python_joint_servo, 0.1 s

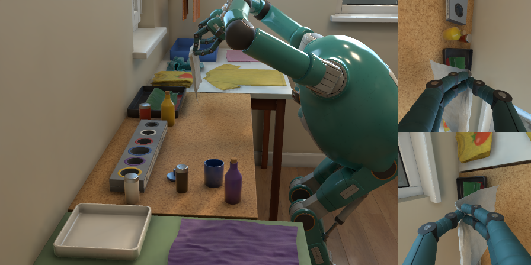R joints 137 74 -65 118 81 -91 -110, 554 -147 258, 67 4 -74, -74 -6 -67, 0, tips 0 -10 144, 12 2 146, -12 3 145. L joints 144 57 -71 113 -101 100 89, 538 61 257, 67 5 -74, 74 6 67, 0, tips 0 11 144, 12 -1 145, -12 -2 146. Torso joints 317. Base. Camera 260 1877 663, 14 -92 -37, -99 -15 0
right.servo_j([2.389, 1.300, -1.135, 2.055, 1.416, -1.596, -1.918])
right.gripper.move(0.000)
right.move_thumb(0.000, -0.010, 0.144)
right.move_index(0.012, 0.002, 0.146)
right.move_middle(-0.012, 0.003, 0.145)
left.servo_j([2.516, 0.994, -1.232, 1.964, -1.755, 1.741, 1.559])
left.gripper.move(0.000)
left.move_thumb(0.000, 0.011, 0.144)
left.move_index(0.012, -0.001, 0.145)
left.move_middle(-0.012, -0.002, 0.146)
torso.move(0.317)
base.move(0.000, 0.000, 0.000)

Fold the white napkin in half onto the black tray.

right.servo_j([2.356, 1.297, -1.143, 1.979, 1.382, -1.557, -1.992])
right.move_thumb(0.000, 0.001, 0.140)
right.move_index(0.012, -0.006, 0.142)
right.move_middle(-0.012, -0.004, 0.142)
left.servo_j([2.497, 0.957, -1.248, 1.869, -1.801, 1.707, 1.498])
left.move_thumb(0.000, 0.000, 0.139)
left.move_index(0.012, 0.006, 0.142)
left.move_middle(-0.012, 0.007, 0.142)
